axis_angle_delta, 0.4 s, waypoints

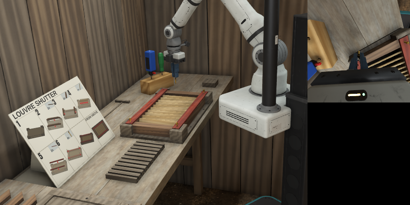R 578 114 120, 0 0 -100, -99 -14 0, 8. Base. Camera -1087 1289 769, 79 -49 -36, -55 -83 -7

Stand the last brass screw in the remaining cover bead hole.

position: -0.2 7.6 0.3; rotation: 0.07 0.03 1.00 3.2; gripper: 0.0
base: 0.0 0.0 0.0
